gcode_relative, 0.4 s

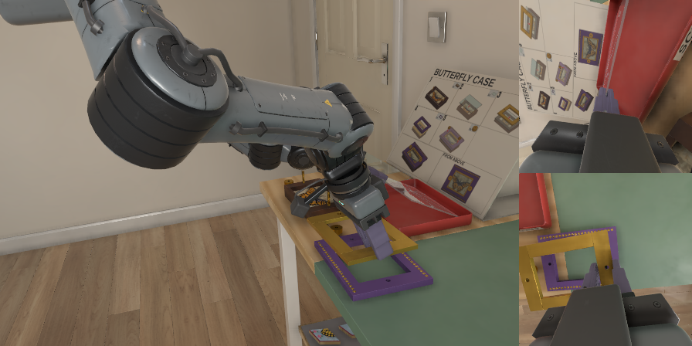R 424 -282 79, 36 1 -93, 3 -100 0, 27. L 588 8 69, 88 -3 -47, -47 2 -88, 2. Base. Camera 90 -893 474, 21 91 -35, 96 -26 -9

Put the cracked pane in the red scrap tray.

T1 G91 G1 X0.0 Y0.0 Z0.0 A0.0 B0.0 C0.0 S0.4
T2 G91 G1 X0.3 Y0.4 Z-0.3 A0.0 B0.0 C0.0 S22.1
